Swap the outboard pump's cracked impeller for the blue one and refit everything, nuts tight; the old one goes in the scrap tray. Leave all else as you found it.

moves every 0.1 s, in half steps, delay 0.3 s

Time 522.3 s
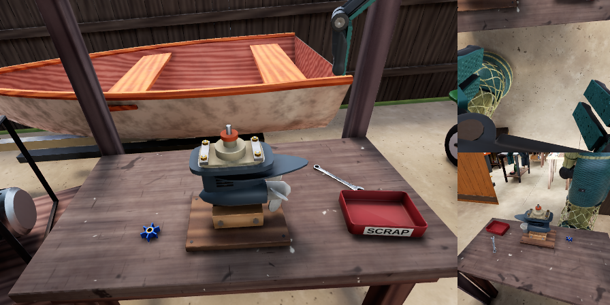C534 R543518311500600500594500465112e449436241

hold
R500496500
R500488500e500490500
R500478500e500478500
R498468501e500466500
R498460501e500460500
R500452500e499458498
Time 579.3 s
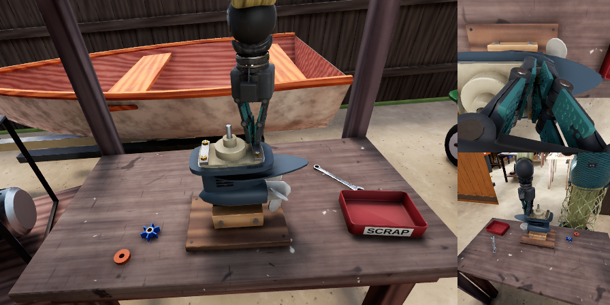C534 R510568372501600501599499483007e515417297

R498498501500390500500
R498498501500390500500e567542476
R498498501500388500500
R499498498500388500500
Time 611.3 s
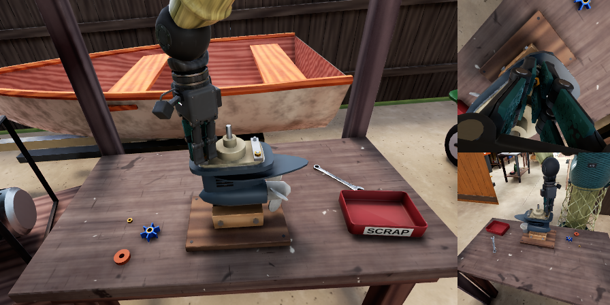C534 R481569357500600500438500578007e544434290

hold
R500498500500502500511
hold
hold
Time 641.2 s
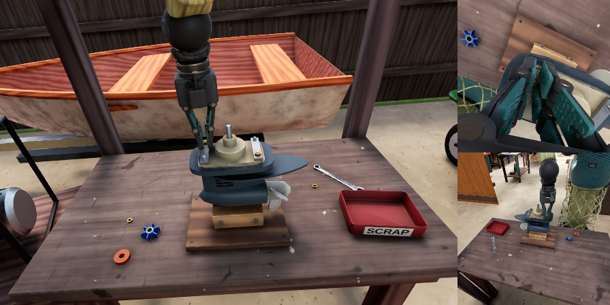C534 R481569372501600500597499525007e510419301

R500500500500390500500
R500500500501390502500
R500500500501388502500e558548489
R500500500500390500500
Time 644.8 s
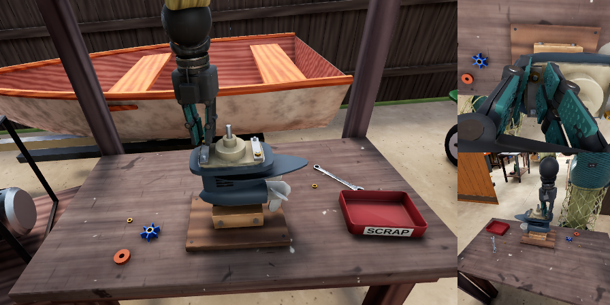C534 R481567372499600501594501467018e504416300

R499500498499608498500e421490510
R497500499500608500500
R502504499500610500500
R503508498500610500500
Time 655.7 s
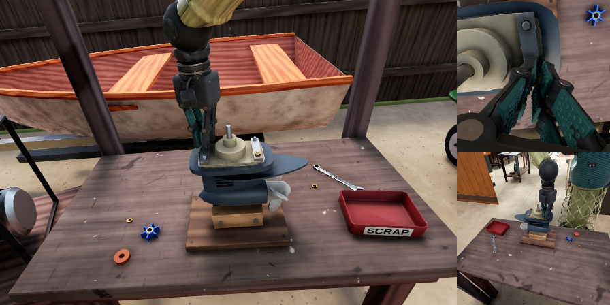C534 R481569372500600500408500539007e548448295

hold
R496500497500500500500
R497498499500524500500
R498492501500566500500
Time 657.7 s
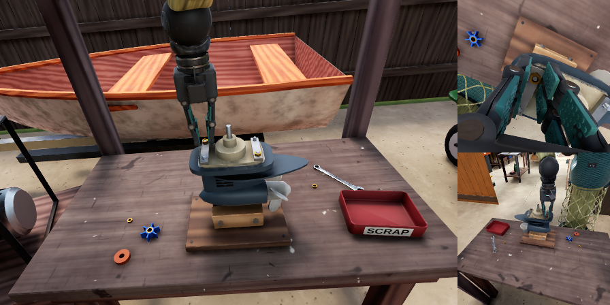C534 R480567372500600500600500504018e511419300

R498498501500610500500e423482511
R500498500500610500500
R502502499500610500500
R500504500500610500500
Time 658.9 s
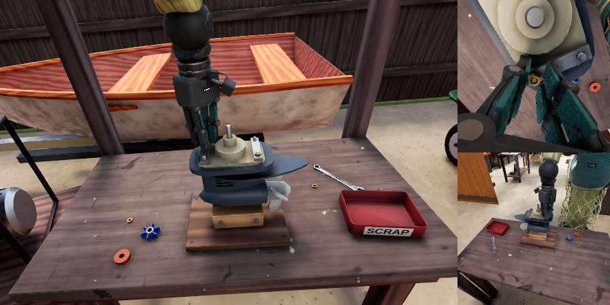C534 R481569372499600501428500431018e463412306

hold
R500500500
hold
hold
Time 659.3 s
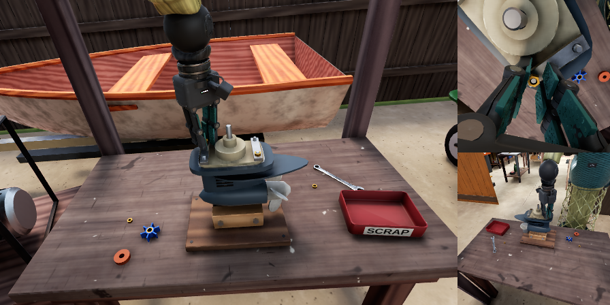C534 R481569372500600501420500440010e460413307

R500500500500490500500
R500500500500468500500
R500500500500442500500
R500500500500414500500
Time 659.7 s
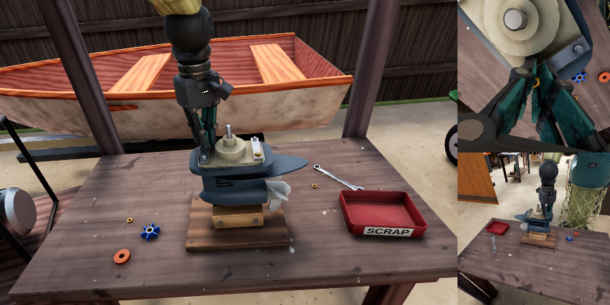C534 R481570372500600501420500440007e460413307

R500500500500396500500e575496490
R500500500500392500500
R500500500500390500500e581504489
R500500500500390500500
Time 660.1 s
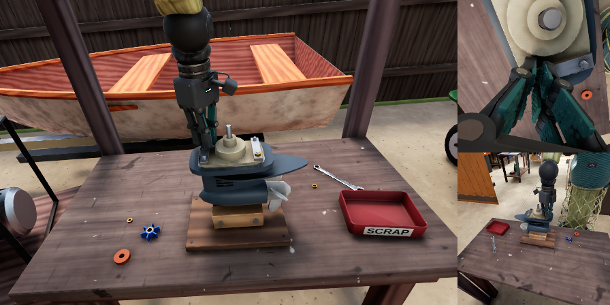C534 R481570372500600500452500412007e468412306

R500500500500390500500
R500500500500390500500e585514489
R500500500500392500500
R500500500501392502500
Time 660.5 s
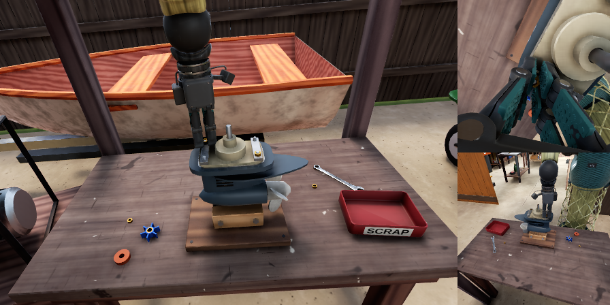C534 R481570372500600500532500405007e485413304

R500498500501390502500
R500498500500390500500e584532487
R500498500500388500500
R500498500500390500500
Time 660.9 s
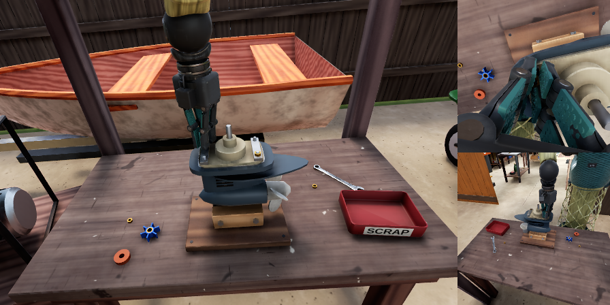C534 R481570372500600500592500460007e502416302

R500498500500390500500e576544488
R500498500500390500500
R500498500500390500500
R500498500500390500500e560546489
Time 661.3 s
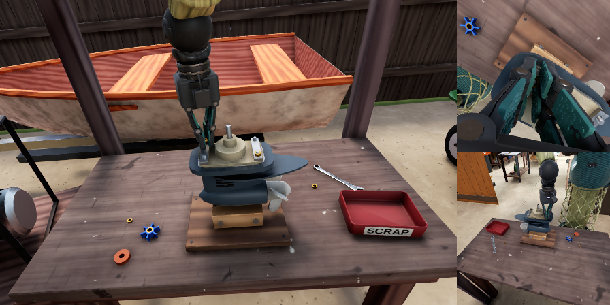C534 R481570372500600500591500542007e519424300

R500498500498390501500
R500498500498392501500
R500498500500392500500e544540492
R500498500500392500500
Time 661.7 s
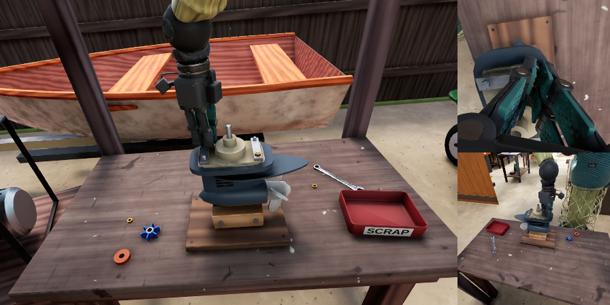C534 R481569372500600501530499596007e534433298

R500498500501394502500
R500498500501394502500e534536490
R500498500500404500500
R500498500500444500500
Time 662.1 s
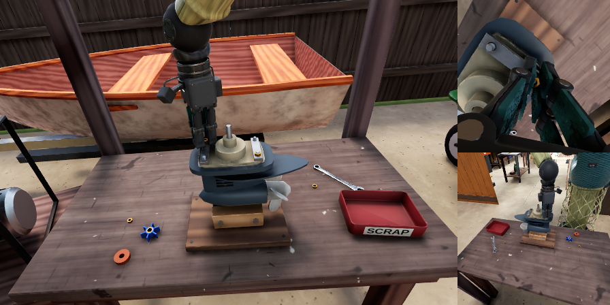C534 R481569372500600500451500587007e543442296

hold
hold
R500498500500500500511
hold
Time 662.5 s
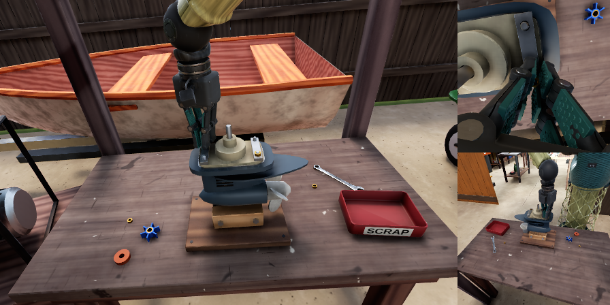C534 R481569372500600500408500540007e548448295

R500498500500502500500
hold
hold
R497496499500528500500e496494500
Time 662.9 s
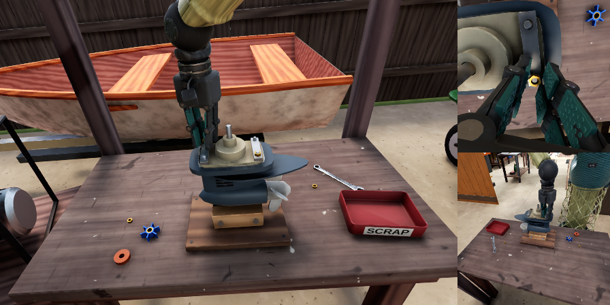C534 R481569372500600500408500538018e548448295

R497490499500570500500
R496486500500596500500e474466503
R496486500500606500500e471462502
R496490500500606500500e465460503
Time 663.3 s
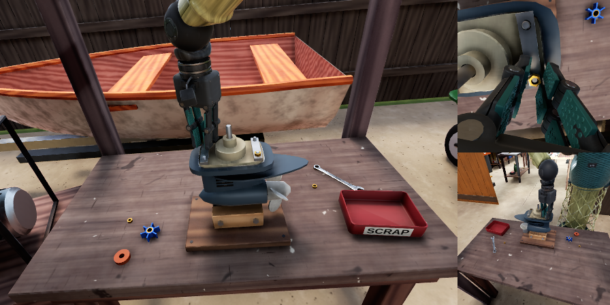C534 R481569372500600500411500546018e548448295

R497496499498608501500e460458506
R500498500498610501500
R500498500499612498500e452458508
R498498501499610498500
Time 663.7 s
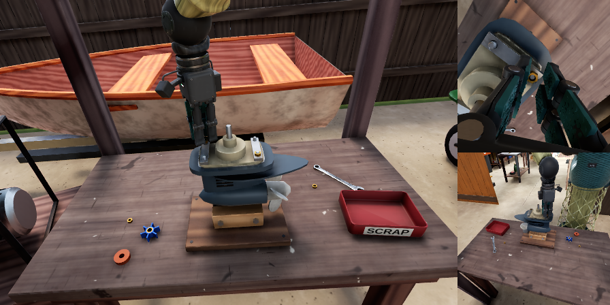C534 R480567372500600501468499595018e542439296

R499500498500610500500
R500498500500612500500e439454509
R500498500500610500500
R498500501500610500500
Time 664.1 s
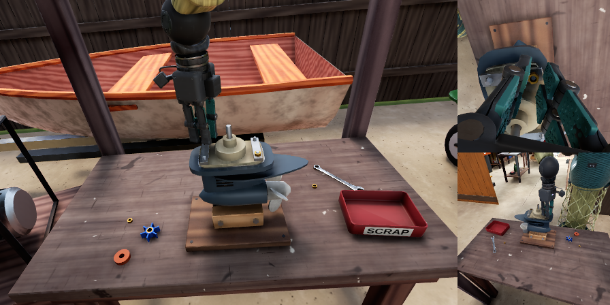C534 R480566372500600500548500588018e531430297

R498500501500610500500e426464511
R499498498500608500500
R500498500500610500500
R500500500500610500500e420474512
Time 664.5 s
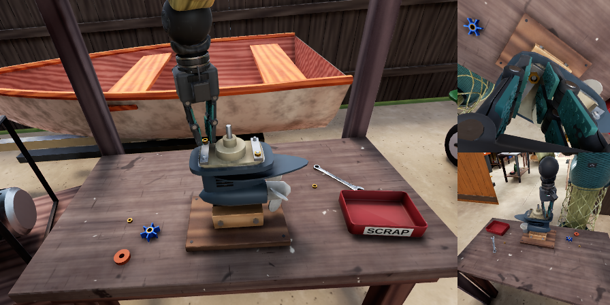C534 R481566372499600501598500522018e516420299

R498500501497610499500
R499500498498610501500
R499500498500612500500
R499500498500610500500e421490510
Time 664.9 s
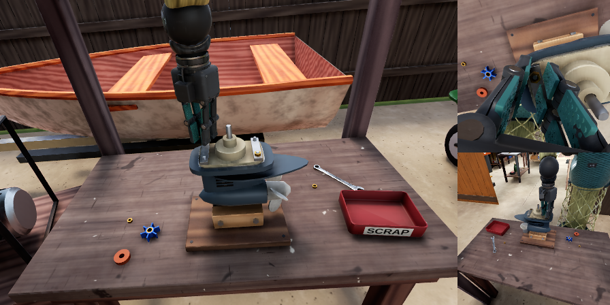C534 R481566372499600501582501442018e499414301

R500502500500610500500
R502506499500610500500e426502511
R502508499499608498500
R502508499499600498500
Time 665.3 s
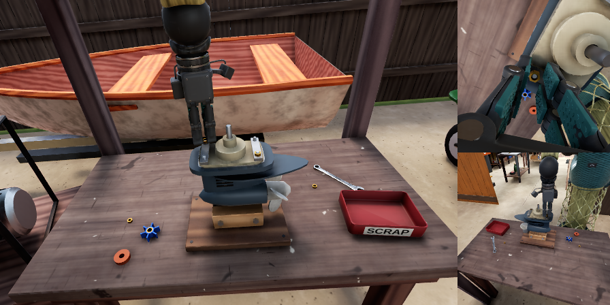C534 R480567372499600500512500401018e482411303

R500506500500580500500
R500504500500552500482e472504507
R500502500500524500500
hold
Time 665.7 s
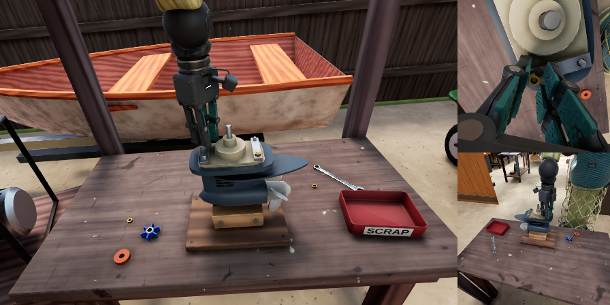C534 R481568372500600500437500422018e465412305

hold
R500498500500488500500
R500498500500466500500
R500498500500438500500
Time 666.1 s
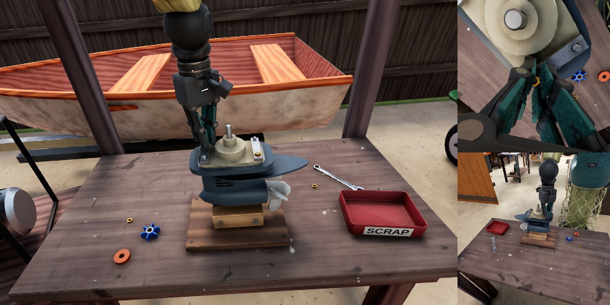C534 R481569372500600500420500440008e461412306

R500500500500414500500
R500500500500398500500
R500500500500394500500e581500489
R500500500500394500500
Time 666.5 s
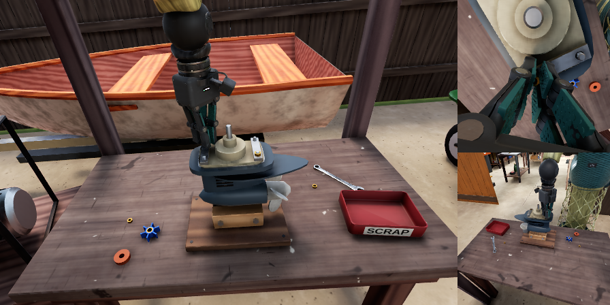C534 R481569372500600500437500422007e466412306

R500500500501394502500
R500500500501394502500
R500500500500392500500e583514488
R500500500500392500500
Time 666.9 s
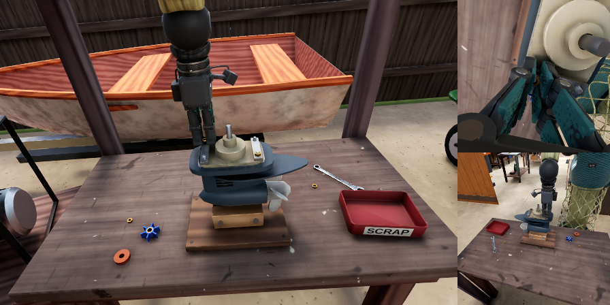C534 R481569372500600500511500401007e481412304

R500500500500394500500
R500500500500394500500
R500500500500394500500e586532486
R500498500500394500500
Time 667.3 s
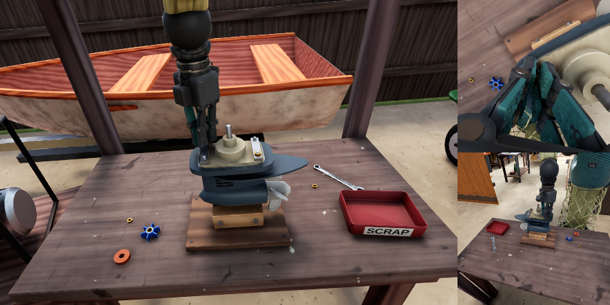C534 R481569372500600500579500439007e498415302

R500498500499394503500
R500498500498394501500
R500498500500394500500e571544488
R500498500501392502500
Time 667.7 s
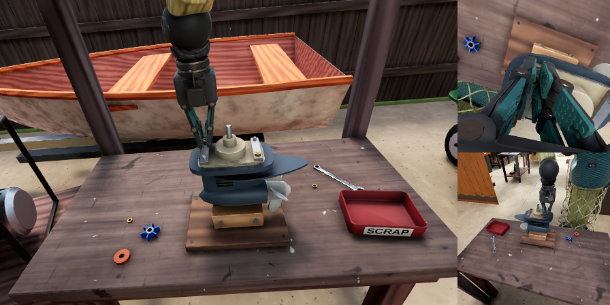C534 R481569372500600501599499515007e515421300

R500498500501392502500
R500496500500394500500e553540489
R500496500500394500500
R500494500500394500500
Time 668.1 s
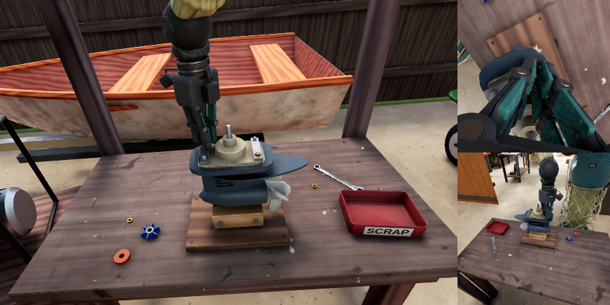C534 R481569372500600500557500582007e530430298

R500494500500394500500e541538491
R500492500500392500500
R500492500500392500500e535534490
R500494500500414500500
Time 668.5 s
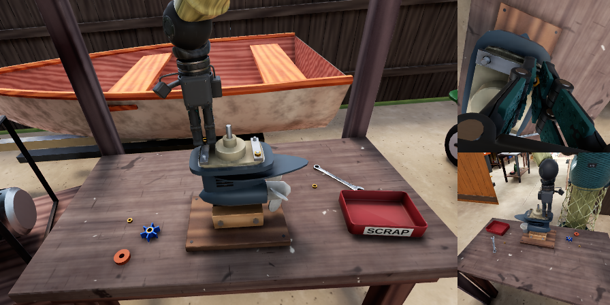C534 R481569372500600500480500598007e540439296

R499500498500456500500
hold
hold
hold
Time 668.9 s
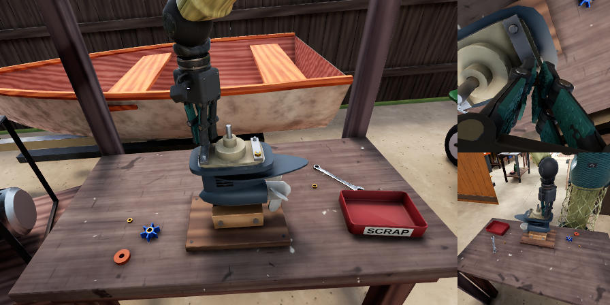C534 R481567372500600500419500558007e548446295

hold
hold
R500498500
R500488500
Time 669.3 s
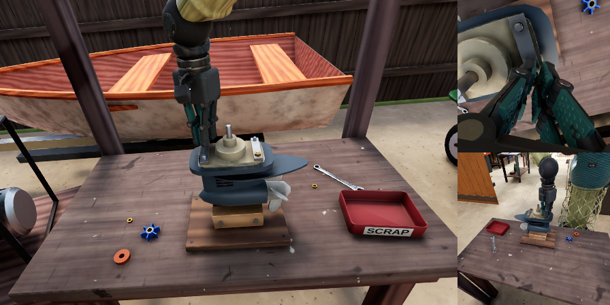C534 R481567372500600501416500554007e548446295

R500476500
R503452496500510500500
R510434492500520500500e511470466
R530436483500528500500
R553454473498532501500
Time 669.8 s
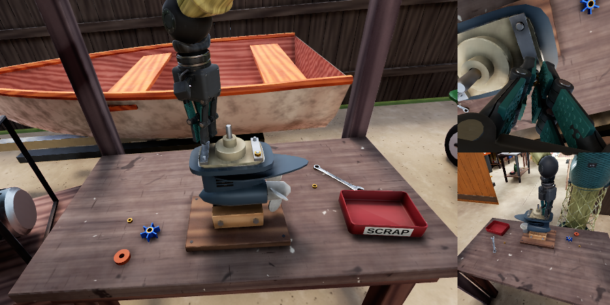C534 R481565372500600501416500554007e548445294

R577478462498540501500
R590498457500546500500e548496430
R595508452500550500500e549502427
R595512452499552498500e543504430
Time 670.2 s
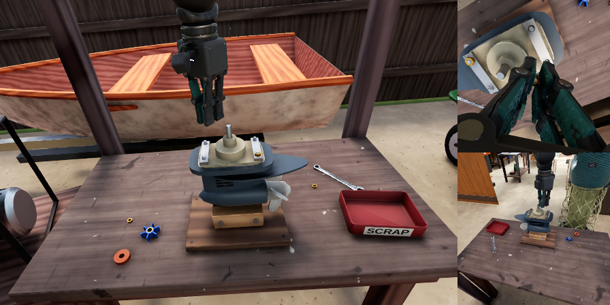C534 R488553368500600501428499569007e553439284

R592520451499554498500e539506435
R591526454499556498500e537508438
R589534455499558498500e533512445
R588544456497560499500e530516451
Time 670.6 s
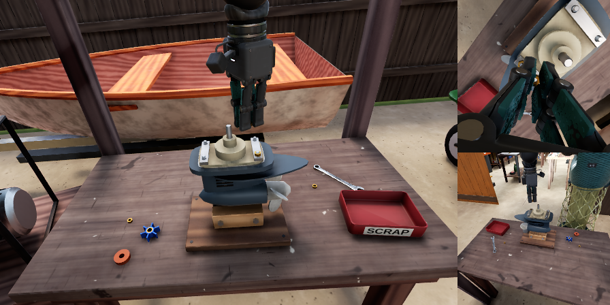C534 R508554359499600501458499591007e563439268

R581552460499560498500e525518459
R577558462499562498500
R569566464500560500500
R564574467500558500500e517524489
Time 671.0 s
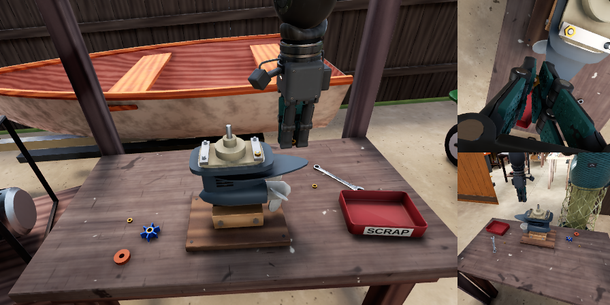C534 R528561349499600501501499600007e572442256

R555584472499558498500e514528501
R548590476499558498500e509530516
R539596480501556497500e506532524
R532598484502554499500
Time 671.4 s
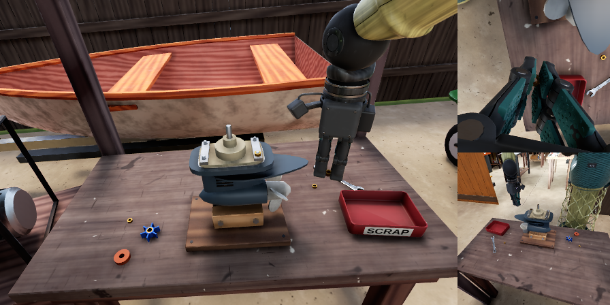C534 R544576342499600500545500589007e576447250

R524600486502550499500
R519602489500546500500e496542550
R512602493500542500500e495548553
R507594496502536499500e492548552
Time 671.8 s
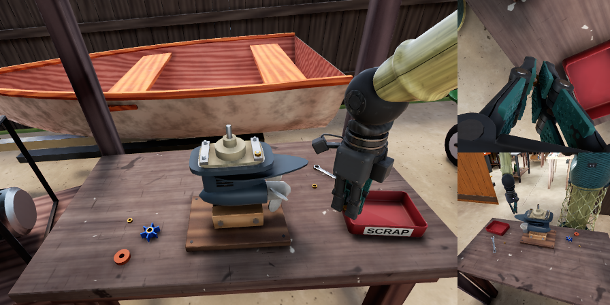C534 R554597337500600500578500563007e578455255

R503576496502528499500e492538543
R499554498502518499500e494530531
R498532501e496518521
R500520500500502500500
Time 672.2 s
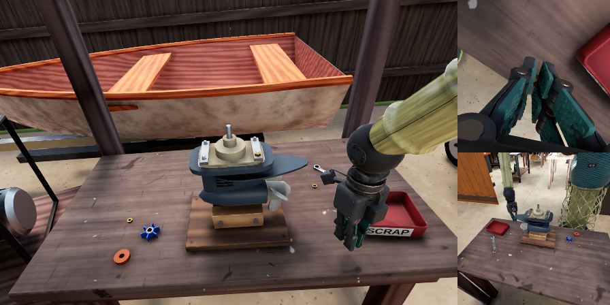C534 R557619336500600500594500535007e576465267

R498514501
R497512499
R498506501
hold
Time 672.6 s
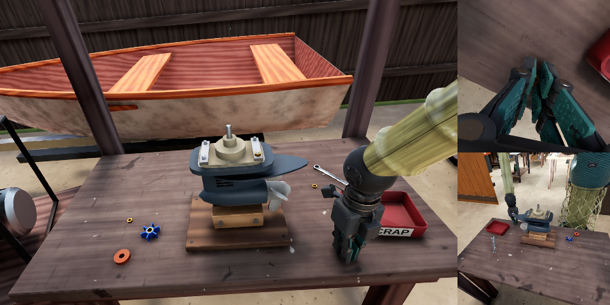C534 R558628335500600500596500526007e575470272

hold
R500504500
R501500502500500500514
hold
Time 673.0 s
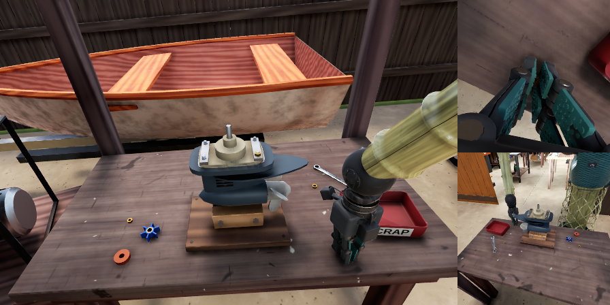C534 R557629336500600500596500526007e575471273

hold
hold
hold
hold
